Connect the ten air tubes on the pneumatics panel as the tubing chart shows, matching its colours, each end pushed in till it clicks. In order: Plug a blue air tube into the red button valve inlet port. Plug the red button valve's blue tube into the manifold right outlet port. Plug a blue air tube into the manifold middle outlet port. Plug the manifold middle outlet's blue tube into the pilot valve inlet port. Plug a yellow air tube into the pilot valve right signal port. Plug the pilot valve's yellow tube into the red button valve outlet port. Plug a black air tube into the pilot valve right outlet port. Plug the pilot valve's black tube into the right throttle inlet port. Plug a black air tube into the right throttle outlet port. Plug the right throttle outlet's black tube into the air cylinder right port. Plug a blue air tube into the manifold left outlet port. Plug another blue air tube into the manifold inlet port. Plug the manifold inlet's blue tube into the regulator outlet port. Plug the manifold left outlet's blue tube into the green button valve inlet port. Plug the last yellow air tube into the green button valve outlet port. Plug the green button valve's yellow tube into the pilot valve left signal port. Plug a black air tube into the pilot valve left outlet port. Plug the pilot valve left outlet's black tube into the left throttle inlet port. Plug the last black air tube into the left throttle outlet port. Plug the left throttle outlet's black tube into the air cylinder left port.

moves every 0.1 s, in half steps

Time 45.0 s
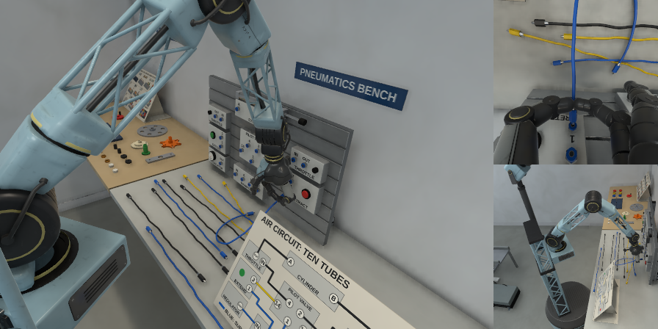C529 R538653470517597514437500578000t500485658i530595677m500506661r470595676e488495400

R507502507
R507502507
R507502507
R499498499
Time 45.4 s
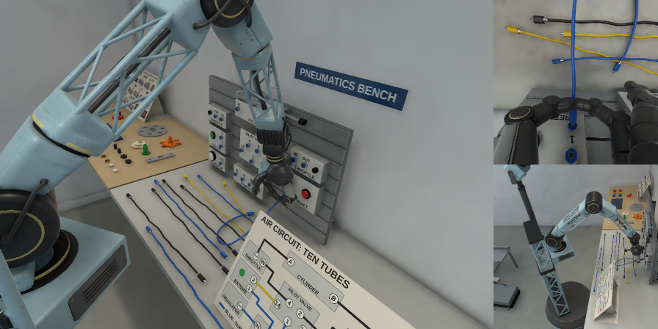C529 R539654471517597514437500578000t500485658i530595677m500506661r470595676e489496400

hold
hold
hold
hold
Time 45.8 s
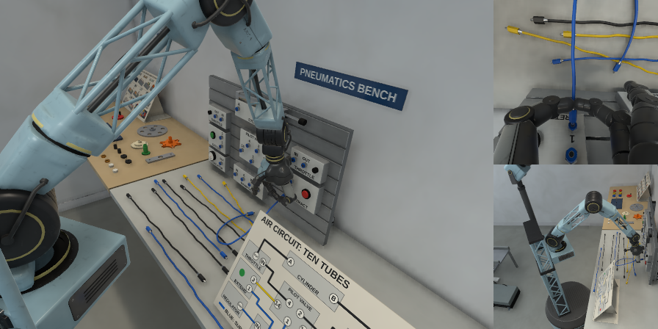C529 R539653470517597514437500578000t500485658i530595677m500506661r470595676e488496400

hold
R503488503
R504478504
R510478507m500472478
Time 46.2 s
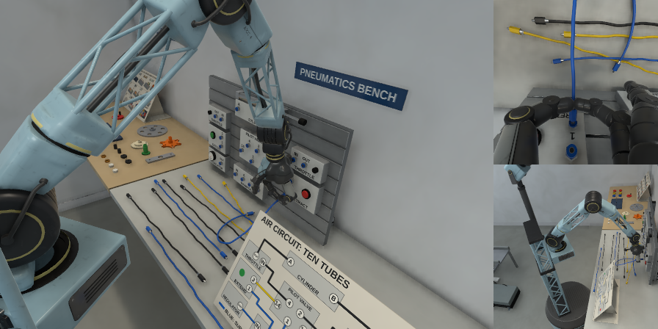C529 R539651470517597514437500578000t500485659i530595677m500506661r470595676e488495399

R516482512
R516486515
R516488515
R515490513
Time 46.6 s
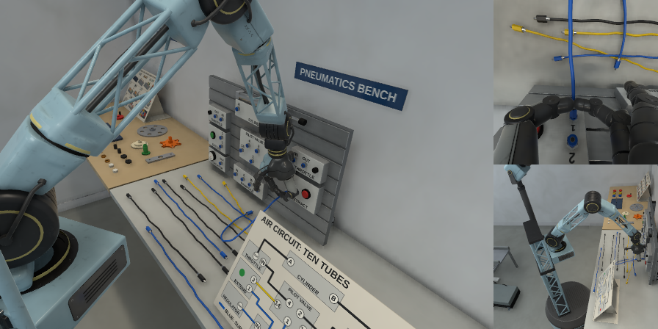C529 R540649471517598514437500578000t500485659i530595677m500506662r470595676e488495398

R518490513
R519492515
R519494515
hold
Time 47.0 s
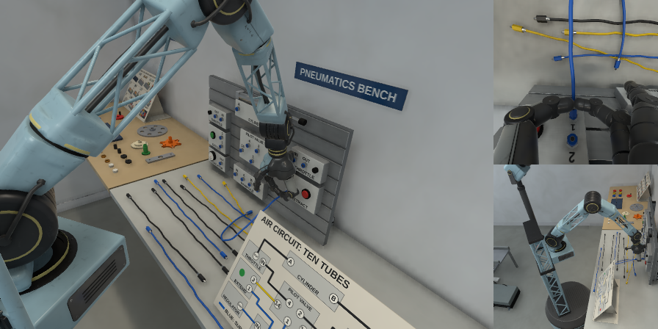C529 R540649471517598513437500578000t500485659i530595677m500506662r470595676e489495398

hold
R519494515
hold
R518494513t500518488i500500499
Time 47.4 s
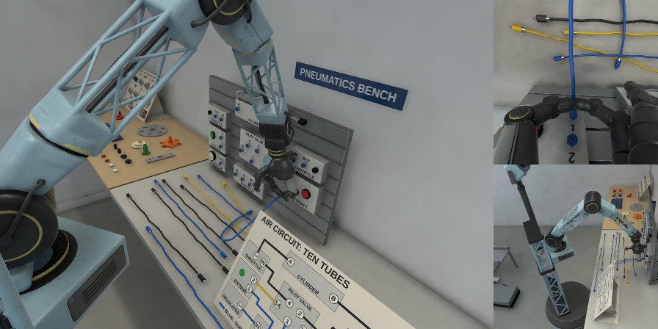C529 R540649471517598513437500578000t500485659i530595677m500506662r470595676e489495398

R509494505t500513491i500508496m500480484r500508496
R500494500t500503497i500517491m500497494r500517491
R499494499t500496500i500523487m500510498r500521487
Rt500494500i500518488m500512498r500518488
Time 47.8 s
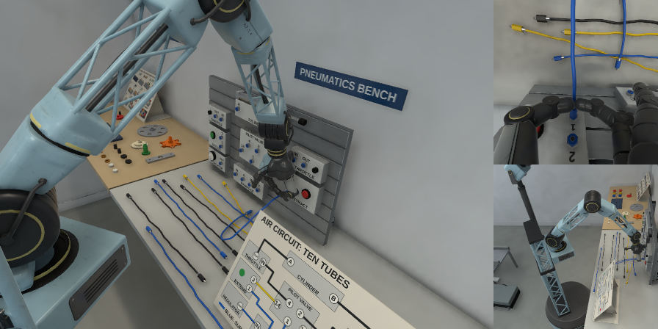C529 R540649471517597514437500578001t500485658i530610668m500509660r470610668e488494398

Rt500494500i500513490m500511500r500514489
Rt500497500i500508493m500505501r500509493
Rm500501500
Rm500499500
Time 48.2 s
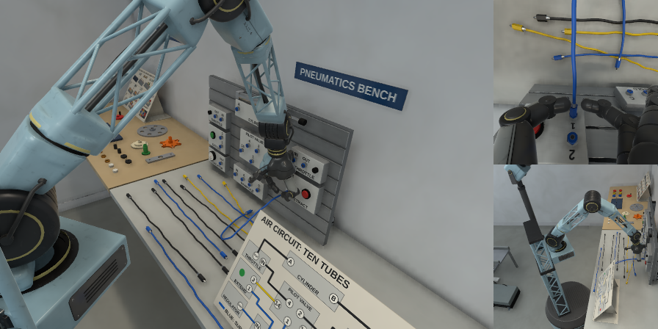C529 R540648471517597514437500578016t500480658i530623658m500519660r470623658e487494398

hold
R499496499
R486480495
R469468496499500501500
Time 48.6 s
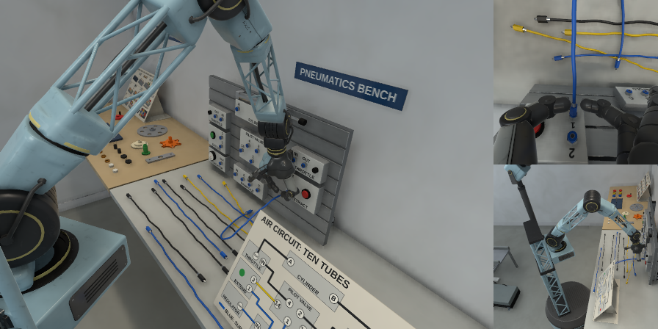C529 R539647471517597514437500578015t500480658i530624657m500518660r470625657e486492397

R440484518496498504500
R420516546495498509500
R417546562492498512500
R422560562492496512500
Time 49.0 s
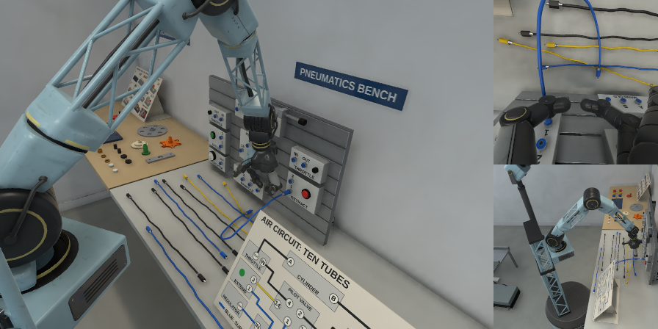C529 R526647477513598512436499577015t500480658i530624657m500518660r470625657e482493403

R429572557491496516500
R439578550489496517500
R460564532491498516500
R478540515495498509500
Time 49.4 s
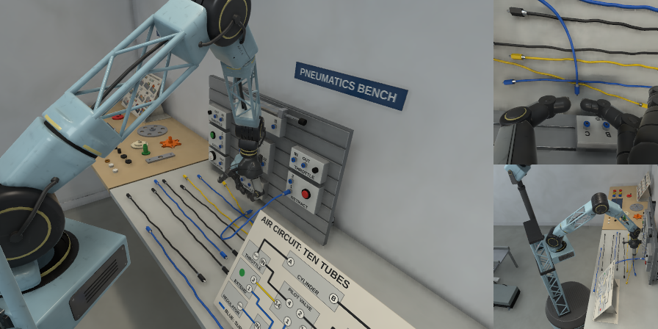C529 R511664489500600503434497575015t500480658i530624657m500518660r470625657e487507415

R492518503499500504500
R497508503500500503500
hold
hold
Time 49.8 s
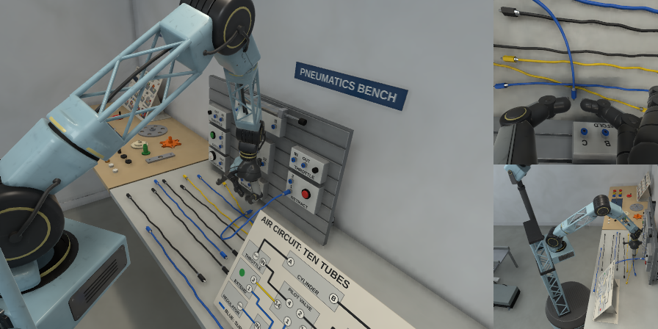C529 R510667490498600503434497575015t500480658i530624657m500518660r470625657e489510417

R499500499
hold
hold
hold
R499518499500498500500
